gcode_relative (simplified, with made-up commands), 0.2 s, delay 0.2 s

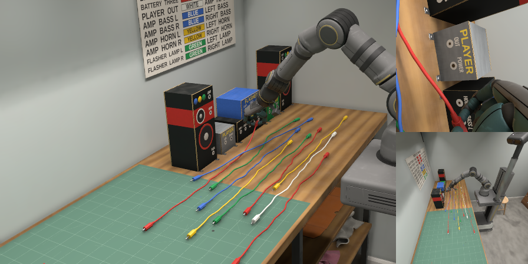R 589 -157 73, 5 -47 -88, 96 28 -9, 3, tips 14 27 90, 16 48 92, 5 38 54. Base. Camera -165 1252 664, 55 -76 -35, -83 -56 -7

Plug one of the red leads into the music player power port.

G91 G1 X-1.6 Y10.7 Z2.0 A1.4 B2.3 C7.3 S0.0
